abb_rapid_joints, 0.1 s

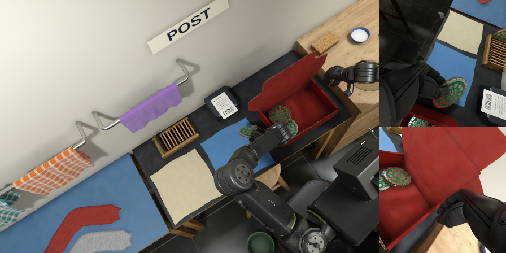R joints 85 100 -87 137 66 -57 40, 395 -345 152, 1 0 -100, 100 9 0, 4, tips 13 31 105, 18 47 105, 3 48 106, -11 48 102, -23 50 92. L joints 124 12 -124 118 -91 70 58, 466 40 163, 73 -23 -65, 35 -69 63, 0, tips 13 -33 105, 17 -47 105, 3 -45 105, -10 -44 102, -23 -42 91. Torso joints 658. Base. Camera 138 340 1502, 38 -10 -92, -67 -72 -19
T_ROB_R: MoveAbsJ [85.2,99.7,-87.5,137.0,65.9,-57.4,39.5], vmax, fine, tool0;
T_ROB_R: g_MoveTo 4.3;
T_ROB_R: Set_thumb [12.5,30.7,104.7];
T_ROB_R: Set_index [17.7,47.4,105.2];
T_ROB_R: Set_middle [3.3,47.9,105.5];
T_ROB_R: Set_ring [-10.6,48.3,102.1];
T_ROB_R: Set_little [-23.2,49.9,91.9];
T_ROB_L: MoveAbsJ [124.3,11.6,-124.0,118.3,-91.0,69.9,57.8], vmax, fine, tool0;
T_ROB_L: g_MoveTo 0.5;
T_ROB_L: Set_thumb [13.2,-32.8,105.0];
T_ROB_L: Set_index [16.9,-46.9,105.3];
T_ROB_L: Set_middle [3.2,-44.9,105.3];
T_ROB_L: Set_ring [-10.4,-44.0,101.6];
T_ROB_L: Set_little [-22.8,-41.6,91.3];
Set_torso [657.6];
Set_base [0.0,0.0,0.0];

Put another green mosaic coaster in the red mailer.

T_ROB_R: MoveAbsJ [85.2,99.7,-87.5,137.0,66.0,-57.3,39.5], vmax, fine, tool0;
T_ROB_R: g_MoveTo 3.9;
T_ROB_R: Set_thumb [13.0,31.1,104.9];
T_ROB_R: Set_index [17.7,47.1,105.7];
T_ROB_R: Set_middle [3.3,48.0,105.6];
T_ROB_R: Set_ring [-10.6,48.9,102.2];
T_ROB_R: Set_little [-23.1,50.5,91.9];
T_ROB_L: MoveAbsJ [121.2,5.9,-118.7,114.7,-89.6,67.8,66.9], vmax, fine, tool0;
T_ROB_L: g_MoveTo 0.0;
T_ROB_L: Set_thumb [13.2,-49.9,97.9];
T_ROB_L: Set_index [16.6,-37.3,101.5];
T_ROB_L: Set_middle [3.4,-39.1,102.7];
T_ROB_L: Set_ring [-10.4,-43.4,101.4];
T_ROB_L: Set_little [-23.3,-42.2,92.2];
